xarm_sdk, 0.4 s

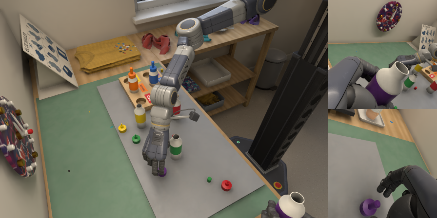R 644 65 66, 0 0 -100, 64 77 0, 42, tips 15 18 124, 23 76 126, 6 75 126, -10 41 66, -21 39 60. L 522 373 260, -30 -82 -49, -94 34 0, 19, tips 15 -27 123, 24 -58 124, 6 -63 124, -10 -43 56, -22 -42 51. Base. Camera 804 423 731, -31 -63 -71, -89 45 -1
right.set_servo_cartesian([643.6, 64.8, 65.9, 179.8, 0.0, 140.0])
right.set_gripper_position(374)
right.move_thumb(14.7, 18.0, 124.3)
right.move_index(23.4, 75.5, 125.6)
right.move_middle(6.2, 74.9, 125.5)
right.move_ring(-10.0, 40.6, 66.1)
right.move_little(-21.5, 39.0, 59.8)
left.set_servo_cartesian([522.2, 373.1, 259.7, -180.0, -60.5, -110.0])
left.set_gripper_position(165)
left.move_thumb(15.0, -26.9, 123.4)
left.move_index(24.2, -58.4, 124.4)
left.move_middle(5.7, -62.6, 124.3)
left.move_ring(-10.1, -43.2, 55.8)
left.move_little(-22.2, -42.0, 50.8)
base.move(0.0, 0.0, 0.0)

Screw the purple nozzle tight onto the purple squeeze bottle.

right.set_servo_cartesian([643.3, 65.7, 30.1, 179.9, -0.1, 140.0])
right.move_thumb(14.8, 18.1, 124.4)
right.move_index(23.4, 75.6, 125.5)
right.move_middle(6.8, 75.2, 125.4)
right.move_ring(-10.1, 40.7, 65.8)
right.move_little(-20.8, 39.4, 59.1)
left.set_servo_cartesian([522.3, 373.2, 259.5, -180.0, -60.5, -109.9])
left.set_gripper_position(34)
left.move_thumb(16.5, -37.0, 121.3)
left.move_index(22.3, -53.4, 123.0)
left.move_middle(6.1, -56.8, 121.7)
left.move_ring(-10.3, -43.5, 55.8)
left.move_little(-21.5, -41.2, 51.5)
base.move(0.0, 0.2, 0.0)
